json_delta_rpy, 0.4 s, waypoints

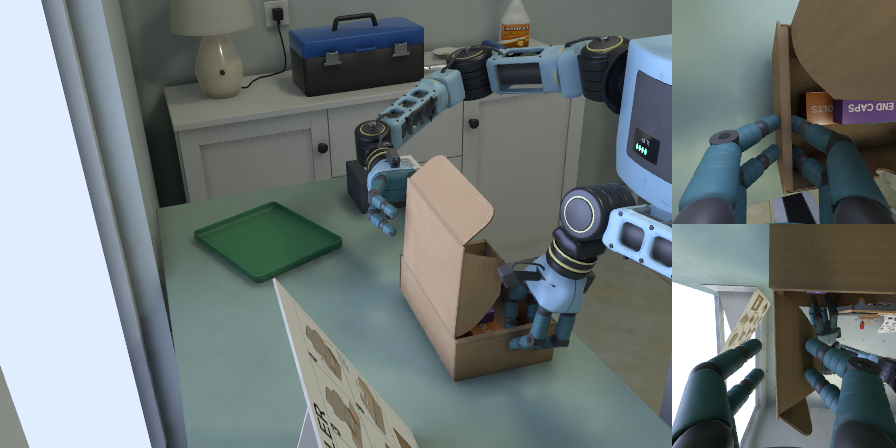R 496 -92 154, 4 98 -20, -100 3 -5, 45, tips 19 -31 131, 19 30 131, -19 32 131, -19 -31 131. L 405 122 53, 26 -22 -94, -5 -98 21, 3, tips 19 9 130, 19 -11 130, -19 -11 130, -19 9 130. Base. Camera 825 836 661, -20 -87 -46, -97 25 -6

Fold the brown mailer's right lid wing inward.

{"right": {"position": {"x": 1.4, "y": 6.3, "z": 0.3}, "rotation": {"roll": -0.4, "pitch": -0.2, "yaw": 2.0}, "thumb": {"thumb_x": 0.0, "thumb_y": -0.5, "thumb_z": -0.2}, "index": {"index_x": 0.0, "index_y": 0.1, "index_z": 0.1}, "middle": {"middle_x": 0.0, "middle_y": 1.9, "middle_z": 1.1}, "ring": {"ring_x": 0.0, "ring_y": 0.1, "ring_z": 0.0}}, "left": {"position": {"x": 0.1, "y": -1.1, "z": -4.4}, "rotation": {"roll": -0.1, "pitch": 0.2, "yaw": -0.1}, "grip": 0.00, "thumb": {"thumb_x": 0.0, "thumb_y": -24.3, "thumb_z": -14.5}, "index": {"index_x": 0.0, "index_y": 35.0, "index_z": -24.0}, "middle": {"middle_x": 0.0, "middle_y": 33.7, "middle_z": -21.8}, "ring": {"ring_x": 0.0, "ring_y": -32.8, "ring_z": -23.8}}}
